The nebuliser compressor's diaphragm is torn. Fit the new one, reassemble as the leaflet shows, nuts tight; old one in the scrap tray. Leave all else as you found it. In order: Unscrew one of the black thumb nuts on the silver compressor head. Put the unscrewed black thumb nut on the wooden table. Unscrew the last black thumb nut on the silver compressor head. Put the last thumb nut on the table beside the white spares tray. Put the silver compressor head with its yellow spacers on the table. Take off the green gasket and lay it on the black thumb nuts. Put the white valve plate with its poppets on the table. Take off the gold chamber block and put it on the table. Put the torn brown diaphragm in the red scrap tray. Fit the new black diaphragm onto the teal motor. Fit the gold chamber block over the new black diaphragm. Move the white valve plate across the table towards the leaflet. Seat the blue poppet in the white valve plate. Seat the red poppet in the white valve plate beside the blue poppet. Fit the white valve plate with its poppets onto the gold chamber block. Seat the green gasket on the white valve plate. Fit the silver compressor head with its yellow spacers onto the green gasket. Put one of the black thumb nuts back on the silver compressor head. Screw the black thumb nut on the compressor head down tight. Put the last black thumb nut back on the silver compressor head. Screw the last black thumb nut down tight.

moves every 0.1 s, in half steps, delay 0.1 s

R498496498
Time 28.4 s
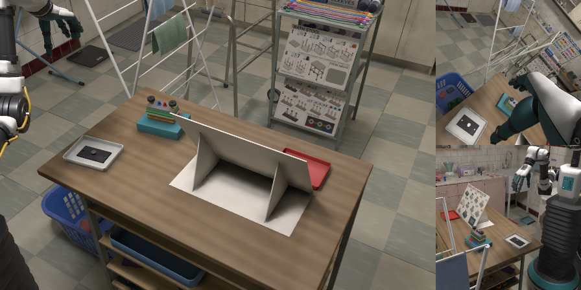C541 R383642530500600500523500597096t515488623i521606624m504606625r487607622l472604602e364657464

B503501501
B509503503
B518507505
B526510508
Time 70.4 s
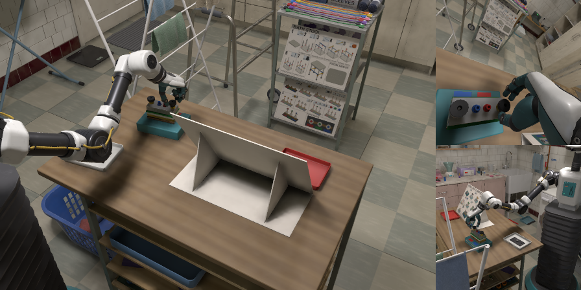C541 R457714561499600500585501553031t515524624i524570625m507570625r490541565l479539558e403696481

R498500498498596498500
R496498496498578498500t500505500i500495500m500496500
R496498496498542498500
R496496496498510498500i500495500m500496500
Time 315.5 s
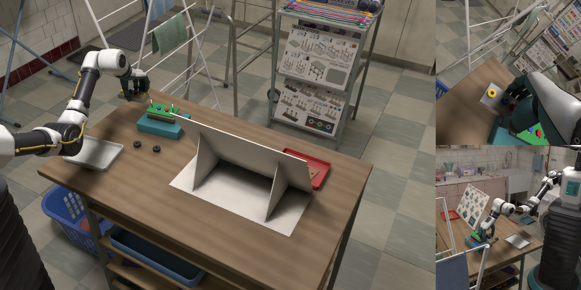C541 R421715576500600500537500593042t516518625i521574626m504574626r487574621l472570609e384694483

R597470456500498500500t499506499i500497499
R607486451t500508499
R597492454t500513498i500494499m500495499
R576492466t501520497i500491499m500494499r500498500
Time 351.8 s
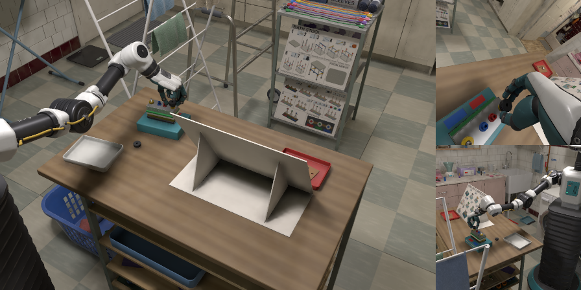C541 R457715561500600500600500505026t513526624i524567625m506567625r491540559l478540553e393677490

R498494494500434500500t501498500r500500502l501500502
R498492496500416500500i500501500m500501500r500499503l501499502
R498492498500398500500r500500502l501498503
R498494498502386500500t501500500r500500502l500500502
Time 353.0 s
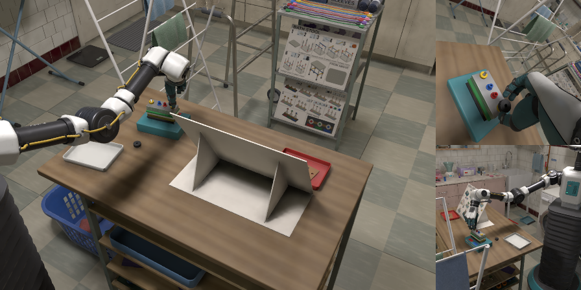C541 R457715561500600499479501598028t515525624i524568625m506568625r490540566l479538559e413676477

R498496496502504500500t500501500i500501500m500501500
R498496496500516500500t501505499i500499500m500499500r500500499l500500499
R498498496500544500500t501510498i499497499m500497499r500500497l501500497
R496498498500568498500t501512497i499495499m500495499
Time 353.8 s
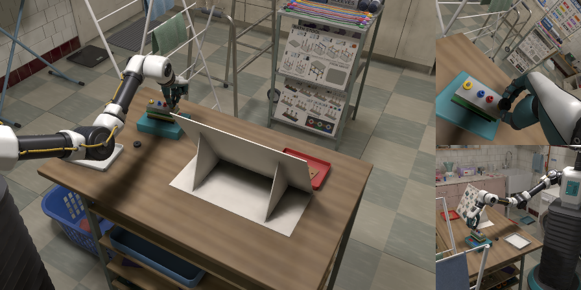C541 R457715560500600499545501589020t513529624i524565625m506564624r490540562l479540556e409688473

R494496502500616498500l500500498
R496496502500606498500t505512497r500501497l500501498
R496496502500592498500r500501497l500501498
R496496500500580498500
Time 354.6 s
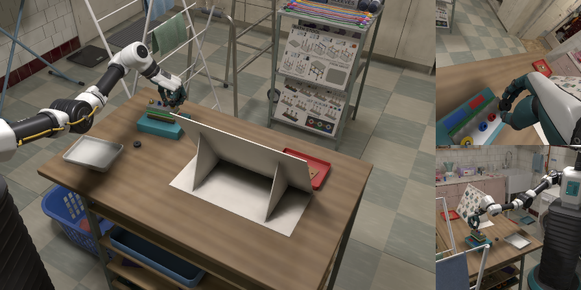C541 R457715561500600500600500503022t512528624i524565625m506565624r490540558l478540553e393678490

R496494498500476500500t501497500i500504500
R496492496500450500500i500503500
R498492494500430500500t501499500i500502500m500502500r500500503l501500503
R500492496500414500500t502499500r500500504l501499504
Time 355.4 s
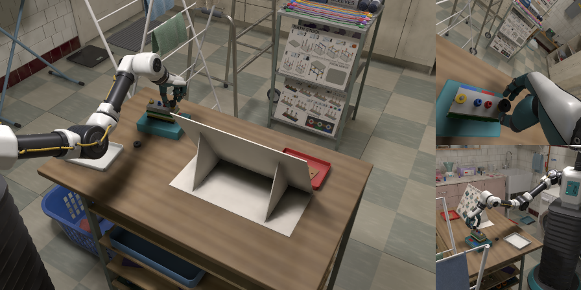C541 R457714561501600499555501583032t514524624i524570625m506570625r490540563l478539558e404690476

R498496498502408502500r500500502l500500501
R498496498502422502500
R498498498500430502500
R496498498500448502500t500504501i500495500m500495500
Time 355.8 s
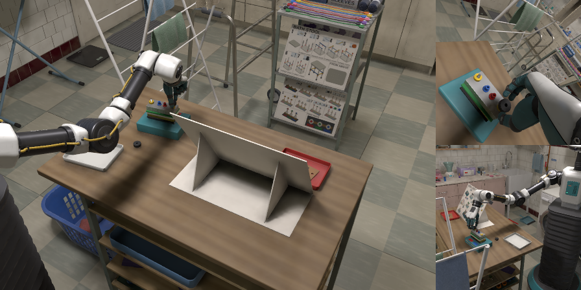C541 R457715561501600499495501600032t515524624i524570625m506570626r490540565l478539559e412683474

hold
R496496496502498500500t500504500i500495500m500495500
Rt500503499i499500500m500499499l501500500
R498496496500502500500t501507498i499499499m500498499r500501499l501500499
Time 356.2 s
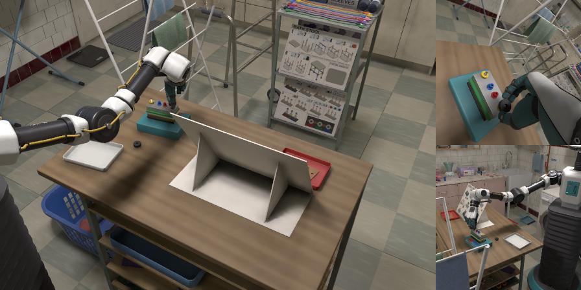C541 R457715561500600500480500598024t515526625i524565625m506565626r490540565l478539559e413675477

Rt501511497i499497499m500497498r500500497l501500497
Rt501512497i500496499m500496499
R496494498500506500500t501512497i500495499m500496499r500500497
R496494498500532500500t501512497i500495499m500496499r500500497l500500498
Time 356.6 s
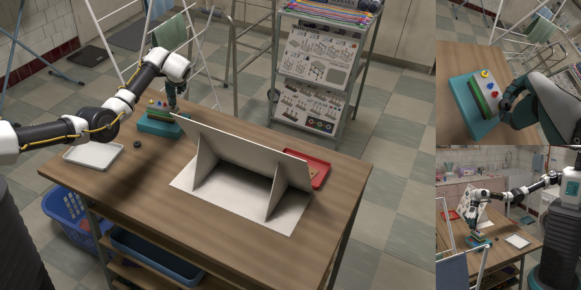C541 R457715561500600500480500598021t515528624i523564625m506563624r490540563l479540557e413675477

R496496498500562500500l500500498
R496496498500582498500r500500497l500501498
R496496498500596498500l500501498
R496496500500604498500t502512497r500501497l500501498
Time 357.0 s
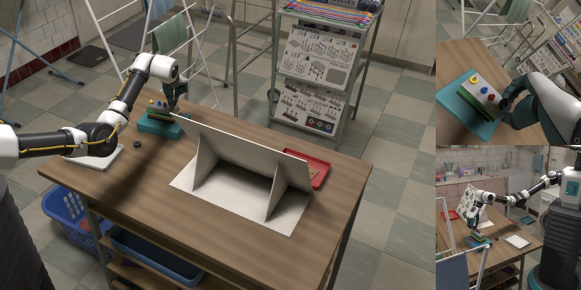C541 R457715561500600499524501597020t514528624i524564625m506563625r490540559l479540554e411685473

R496496500500612500500
R496496500500616498500l500501498
R496496500500608498500t503512497r499501499
R496494500500594498500
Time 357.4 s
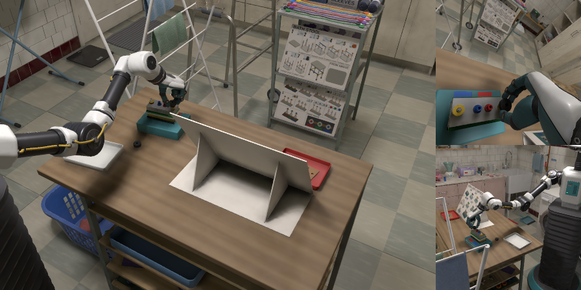C541 R457715561499600500585501552020t514528624i524564625m506563625r490541557l478541552e400689479

R496496500500582498500
R496494498500564496500t502507498i499498499m500497499
Rt500501500i500499500m500499500
R498494498500508500500t500498500i500502500m500502500
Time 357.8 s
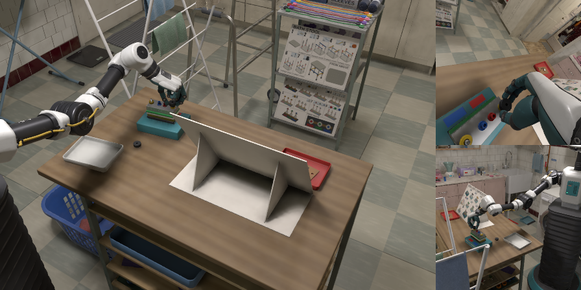C541 R457715561500600500600500504021t514528624i524564625m506564625r490541557l478542551e393679489

R498494498500498500500t500496500i500504500m500504500r501500500
R498494498500482500500t501496500i500504500
R496492498500454500500
R498492496500432500500t501499500i500502500m500502500r500499502l500499501
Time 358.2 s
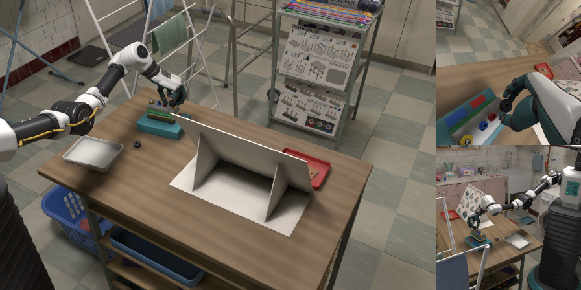C541 R457715561500600500599500512029t514524624i524568625m506568625r491541557l478542551e393679489

R500492496500416500500m500502500r499499506l500498505
R500494496500400500500l500499504
R498496498502388500500i500501500
R498496498502386500500m500501500r500500502l500500502
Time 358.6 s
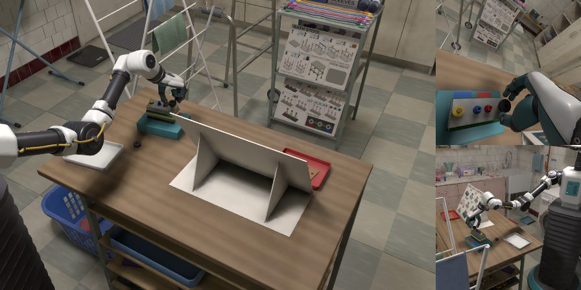C541 R457714561500600499573501568031t514524624i524569625m506570625r490540562l478540555e400689479

R498496498502392502500r500500502
R498496498500406502500r500500502
R498498498502422502500t501500500r500500502l501500502
R498498498502428502500r500500502
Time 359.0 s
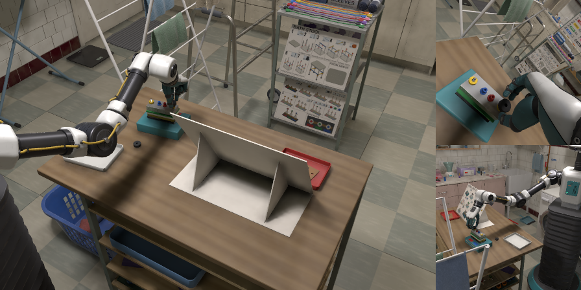C541 R457715561501600499511501599032t514524624i524570625m506570625r490540564l478540557e411686473

R496498496500440502500t501504500i500496500m500496500l501499502
R496494496500468500500
R496496496500492500500i500496500m500496500
R498496496502504500500t500501500i500501500m500501500
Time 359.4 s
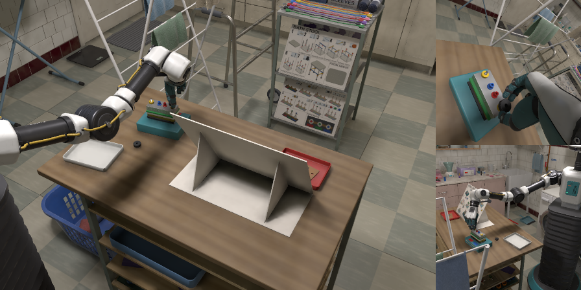C541 R457715561500600499478501598026t515526624i524567625m506567625r490540566l479539559e413674478

R498496496502516500500t500504499i500499500m500499500r500500499l500500499
R498496496500544500500t500509498i499497499m500497499r500500497l500500497
R496496498500568500500t501511497i499495499m500495498l501500497
R494496498500584500500r500500497
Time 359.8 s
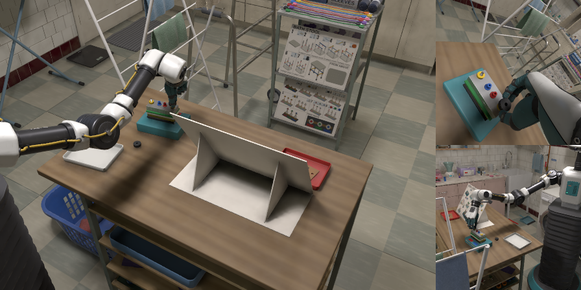C541 R458715561500600499498501600022t514528624i523565625m506565624r490540564l479539557e413680475

R494496500500594500500t503511498i500495499m500496499r500500497l501501498
R494496500500604500500l501500498
R496496502500612498500r500500497l500500498
R496496502500618498500l500500498
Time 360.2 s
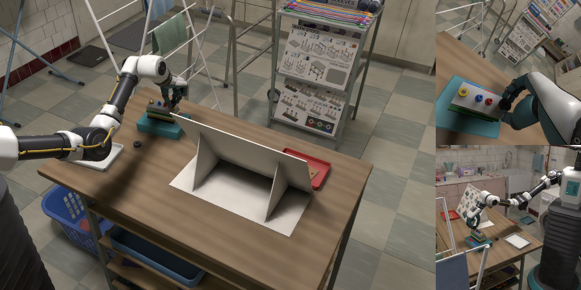C541 R457715560499600500561501579020t514529624i524564625m507564624r490540561l479539555e406690474

R496496502500606498500r500501497l500500498
R496496502500590498500
R496496500498578498500i499497499l500500499
R496494500498556498500t502505499i500499500m500499500
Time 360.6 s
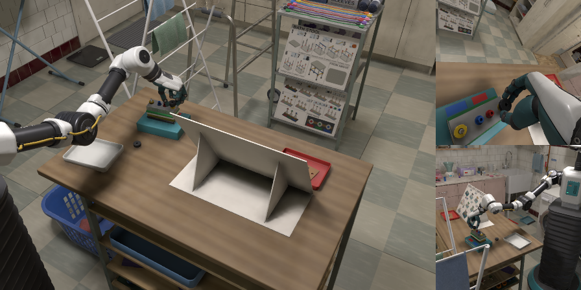C541 R457715560499600500598501520020t513529624i524564625m507564624r490540558l479539553e395685485

Rt501500500i500501500m500501500r500499501l500500501
R496494500500504498500t501497500i500502500m500502500
R496494500500496500500t501496500i500504500m500504500
R498492498500478500500
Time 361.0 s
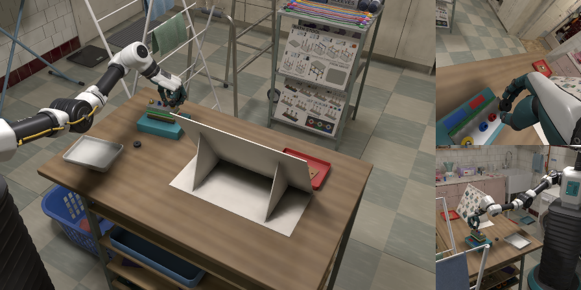C541 R457715561500600500600500504025t513526624i524565625m507566625r490540559l479539553e393677490

R498492496500450500500i500502500
R498492494500430500500t501499500i500501500m500501500r500500502l500500502
R498492496502412500500i500501500m500501500r500500503l500500503
R500494498502396500500t502499500i500502500m500502500r500500503l500500503
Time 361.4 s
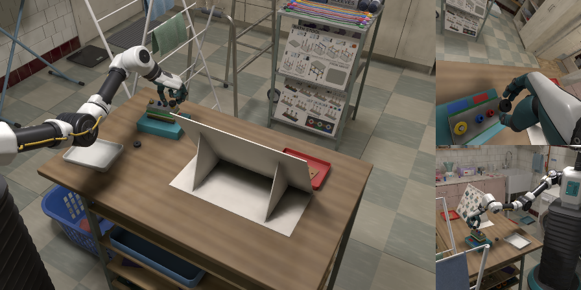C541 R457714561500600499592500539030t513524624i524568625m507569625r490539560l478539554e396685484

R498496498500386500500l500500503
R498496498500388500500r500500502
R498496498502396502500r500500502
R498498498502410502500r500500502l501500502
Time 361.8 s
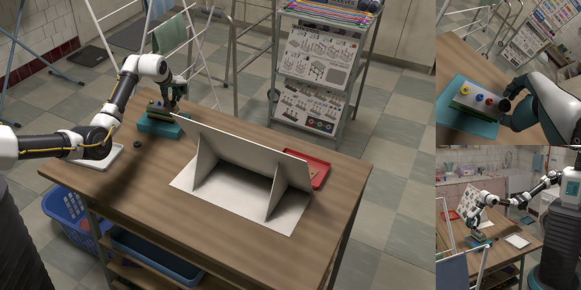C541 R457715561501600499538501592032t515523624i524570625m507570625r490539563l478539558e407689474

R498496498502422502500r500500502
R498498498500428502500m500500501
R498496498500446502500t500504501i500497501m500496501r500501501
R496496496t500504500
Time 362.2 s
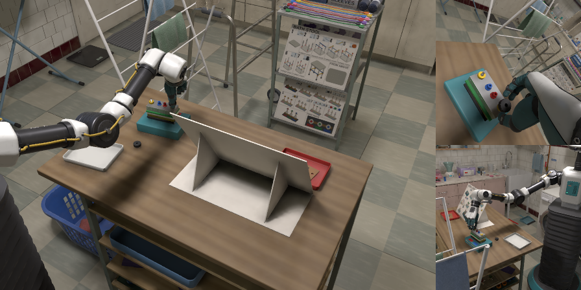C541 R457715561500600499484501599032t515523624i524570625m507570625r490539565l479539559e413679476

Rt500504500i500496500m500494500
R496496496502504500500i500499499m500499499
R498496498500522500500t501506499i500498499m500498499r500500499l500500499
R498496498500550500500t501511497i499496499m499497498r500500497l500500497
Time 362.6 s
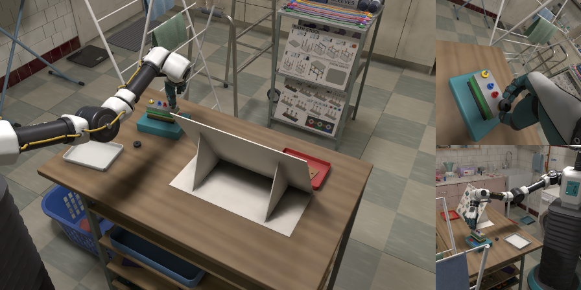C541 R457715561500600500481500598025t515526624i524566625m507565625r490540566l479539560e413675477

R496496498500572500500t501512497i499495499m499496498l501500497
R494496498500586500500t502512497i499495499m500496499r500500497
R494496500500596498500r500500497l501501498
R494496500500606498500m500496499l500500498
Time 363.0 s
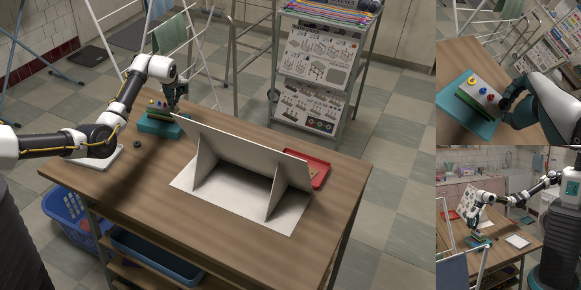C541 R458715560499600499531501595020t513529624i523565625m506563624r491540562l479539556e411686473

R494496500500614498500r500500497l500500498
R496496502500616498500t504512497l500500498
R496496502500602498500m500497499r499500497l500501498
R496494502500586498500
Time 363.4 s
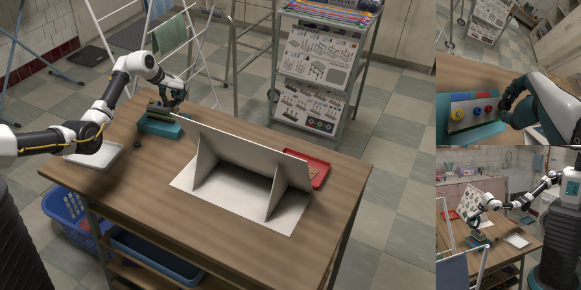C541 R457715560499600500589501545020t513529624i523564625m506563624r491540559l479540554e399689480

R496494502500576498500t504510497l500500499
R496494500500552498500t502504499i500499500m500499500r501500500
Rt500499500i500501500m500501500r501500501l500500501
R498494500500502498500t500497500i500503500m500502500
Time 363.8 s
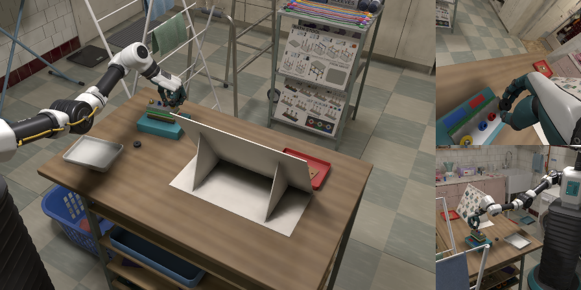C541 R457715561500600500600500503021t512528624i523564625m506563625r491540558l478540552e393678489

R498494500500494500500t501496500i500504500m500504500
R496492498500472500500i500503500
R498492496500444500500i500501500
R498492496500426500500t501499500m500502500r500500502l500500501
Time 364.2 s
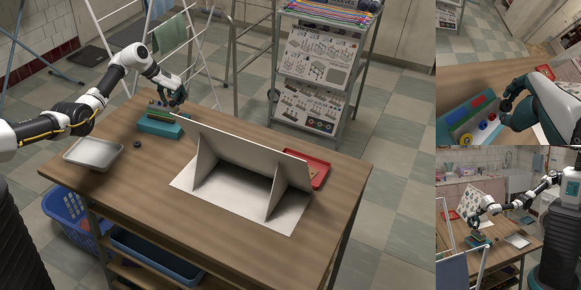C541 R457715561500600500599500516029t513524624i523568625m506567625r491540559l478540553e393680488

R498492496502410500500i500501500m500502500r499500503l501499504
R498494496502392500500t502499501r499499503
R498496498500386500500i500502501m500502501l500499504
R498496500500388502500r500500502l500500502
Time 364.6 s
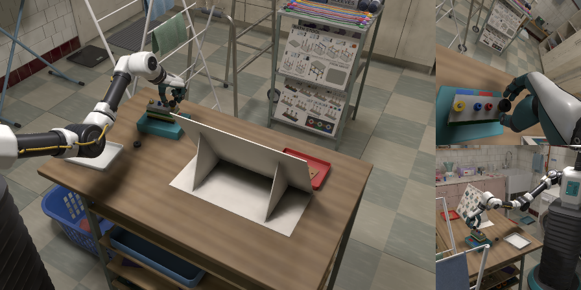C541 R457714561500600499567500574031t514523624i523569625m506569625r490539562l479539557e401690477

R498496500502398502500r500500502l500500502
R498496498502412502500r500500502
R498498496502424502500r500500502
R498498496500430502500t500504500i500496500m500497500r500501502
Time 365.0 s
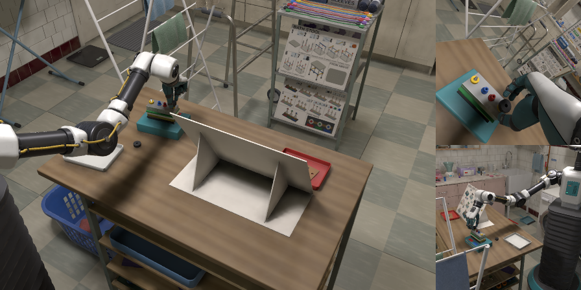C541 R457715561501600499506501600033t515523625i523570626m506570625r490539564l479539559e411685473

R498498496502452500500t500507500i500494500m500495500
R496494498502482500500m500495500
R496496496500500500500t500504499i500498499m500499499
Rm501500500
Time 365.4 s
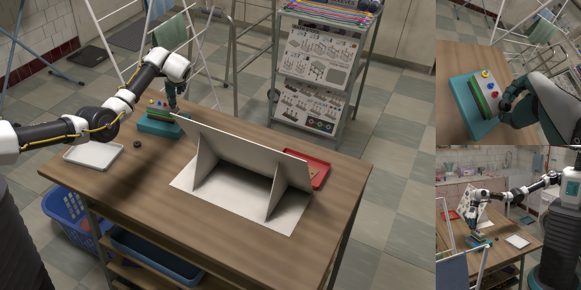C541 R457715561500600500479500598024t515526625i523565626m506566625r490540566l479539559e413675477

Rt500504499i500499500m500499500
Ri500499500m500499500
Rt501509498i500497499m500497499r500500498l500500499
R498494498500510500500t501515496i500494498m500495498r500500497l501500497
R498496498500540500500t502523493i499491498m500492497r500500497
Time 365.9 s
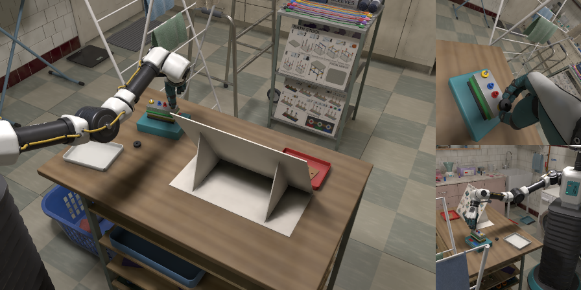C541 R457715561500600499480501598022t515527625i523564625m506564625r490540565l479539559e413675477

R496496498500568500500t503525491i498490497m499491496r500500497l501501497
R496494498502586498500i498489497r500500497
R496496500502598498500t504521494i498490497m500493498r500500497l500500498
R496496500500604500500t504519495i499491497m500494498r500500497l500500498
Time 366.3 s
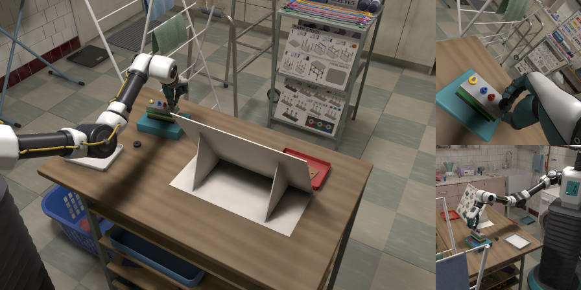C541 R457715560500600499528501596019t513530624i524564625m505563624r490540561l479540555e411686473

R496496500500612500500t504516496i499493498m500496499l500500498
R496496500500616498500t504511497i499495499m500498499r500501497l500501498
R496496500500606496500t504508498i499497499m500499499l500501498
R496496500500590498500t504507499
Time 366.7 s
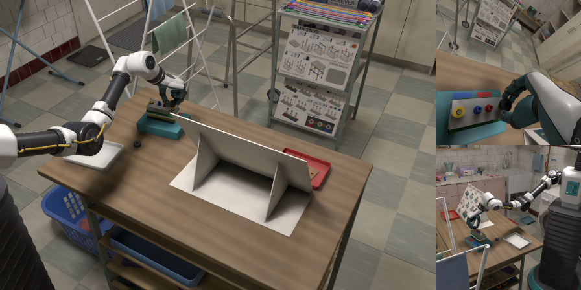C541 R457715561499600500587501549020t513529624i524564625m506564625r490540558l479541553e400689479

R498496500500582498500t504505499i500498499m500499500r499501500
R498494498500558498500t501503499i500499500m500499500r500501500
Rt499500499i500501500m500499500r500500501l500500501
Rt499498500i500503501m500502500r500499500
